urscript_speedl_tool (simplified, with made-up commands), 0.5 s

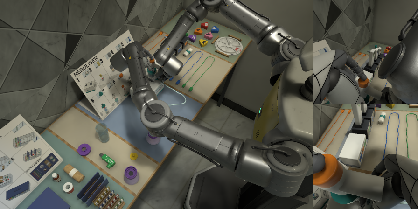R 11 987 899, -65 76 4, 55 43 72, 5, tips 17 35 121, 19 64 123, 7 49 67, -11 47 60. L -5 847 874, 62 77 12, 12 6 -99, 37, tips 13 -14 134, 16 -87 135, 7 -47 80, -11 -44 72. Base. Camera 1915, 2 81 59, 100 -2 0

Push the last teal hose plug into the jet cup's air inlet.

right: speedl(in_tool([0.000, 0.001, -0.016, 0.00, 0.00, 0.00]), a=5)
right: rq_move(194)
right: set_thumb([-0.005, -0.029, 0.001])
right: set_index([-0.005, 0.022, 0.001])
right: set_middle([0.000, -0.002, 0.021])
right: set_ring([0.000, -0.006, 0.020])
left: speedl(in_tool([0.012, -0.006, -0.021, 0.06, 0.00, 0.05]), a=5)
left: rq_move(169)
left: set_thumb([0.000, 0.000, 0.000])
left: set_index([0.000, -0.002, 0.000])
left: set_middle([0.000, 0.000, 0.000])
left: set_ring([0.000, 0.000, 0.000])
set_base([0.000, 0.000, 0.000])
